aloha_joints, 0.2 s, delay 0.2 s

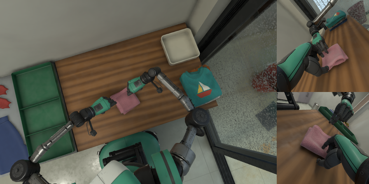R joints 63 53 -61 82 120 -76 -85, 489 -186 23, -6 23 -97, -18 95 24, 24, tips 15 20 124, 15 74 125, 7 43 75, -10 40 66, -21 39 60. L joints 73 47 -78 116 83 -33 -14, 444 -44 92, 8 -35 -93, -25 90 -36, 20, tips 15 -22 124, 15 -72 125, 7 -43 74, -10 -40 66, -21 -39 59. Torso joints 203. Base. Camera 301 -155 1164, 16 -5 -99, -32 -95 0
[1.275, 0.813, -1.359, 2.017, 1.441, -0.585, -0.240, 0.21, 0.015, -0.022, 0.124, 0.015, -0.072, 0.125, 0.007, -0.043, 0.074, -0.010, -0.040, 0.066, -0.021, -0.039, 0.059, 1.097, 0.921, -1.073, 1.429, 2.094, -1.332, -1.482, 0.25, 0.015, 0.020, 0.124, 0.015, 0.074, 0.125, 0.007, 0.043, 0.075, -0.010, 0.040, 0.066, -0.021, 0.039, 0.060, 0.203, 0.000, 0.000, 0.000]

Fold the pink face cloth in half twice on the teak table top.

[1.276, 0.813, -1.359, 2.017, 1.442, -0.585, -0.241, 0.21, 0.015, -0.022, 0.124, 0.015, -0.071, 0.125, 0.007, -0.043, 0.074, -0.010, -0.040, 0.066, -0.021, -0.039, 0.059, 1.088, 0.915, -1.066, 1.420, 2.108, -1.333, -1.495, 0.18, 0.015, 0.025, 0.124, 0.015, 0.070, 0.125, 0.007, 0.043, 0.075, -0.010, 0.040, 0.067, -0.021, 0.039, 0.060, 0.203, 0.000, 0.000, 0.000]
